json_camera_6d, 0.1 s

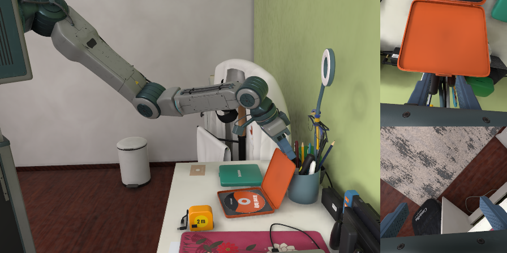R -331 259 315, 6 95 31, 74 -25 63, 110. L 279 73 905, 55 78 31, -11 -30 95, 37. Camera 515, -6 -95 -31
{"right": {"position": [-0.331, 0.259, 0.315], "rotation": [-0.671, -0.192, 0.716, 0.739, -0.246, 0.627], "gripper": 0.110}, "left": {"position": [0.279, 0.073, 0.905], "rotation": [-0.830, 0.552, 0.079, -0.110, -0.301, 0.947], "gripper": 0.037}}

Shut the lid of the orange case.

{"right": {"position": [-0.331, 0.259, 0.315], "rotation": [-0.671, -0.191, 0.716, 0.739, -0.247, 0.627], "gripper": 0.110}, "left": {"position": [0.277, 0.072, 0.905], "rotation": [-0.830, 0.552, 0.078, -0.111, -0.301, 0.947], "gripper": 0.037}}
